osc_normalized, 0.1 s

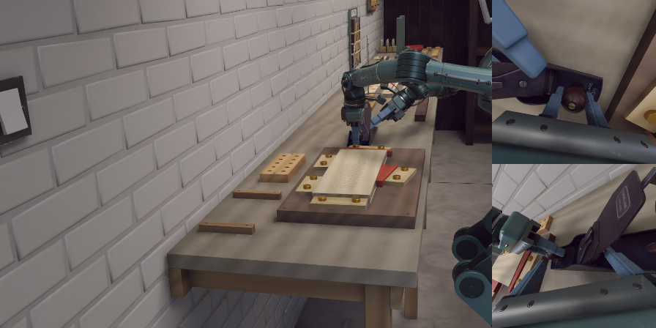R 494 -48 68, 71 50 -49, 32 -85 -41, 109. L 529 47 38, 0 -18 -98, -2 98 -18, 39. Base. Camera 247 2028 523, 31 -91 -27, -95 -30 -6

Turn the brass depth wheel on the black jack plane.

[-0.007, 0.001, -0.007, 0.000, 0.000, 0.000, -1.00, 0.000, 0.000, 0.000, 0.000, 0.000, 0.000, 1.00, 0.000, 0.000, 0.000]
